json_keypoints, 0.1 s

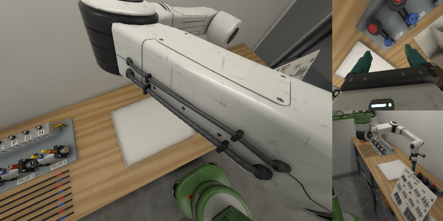R 729 -162 177, 0 0 -100, -61 -79 0, 93. Base. Head -28 68. Camera 493 168 628, 33 -18 -93, -47 -88 0
{"arm": {"points": [728.6, -161.4, 296.5, 763.7, -116.9, 176.5, 694.2, -206.5, 176.5]}, "base": [0.0, 0.0, 0.000], "head": [-0.490, 1.187]}

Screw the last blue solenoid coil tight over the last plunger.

{"done": true}
